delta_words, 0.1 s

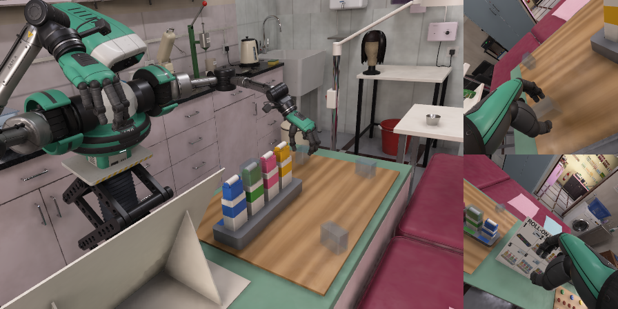R -257 188 640, 1 100 -1, 79 -1 -61, 38, tips 15 20 125, 24 73 125, 6 73 126, -10 41 66, -21 39 59. L 211 493 1109, 1 100 1, -79 0 61, 48, tips 15 -15 125, 24 -78 125, 6 -78 125, -10 -40 66, -22 -39 59. Base. Camera 546, -3 40 91, 100 9 0

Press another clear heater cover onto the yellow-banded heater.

R right 0 close 1t500500500m500500500r500500500l500499501 L down 1 tipaway 0 close 5t500498500i500501500m500501500r500500500l500500500 B500500500
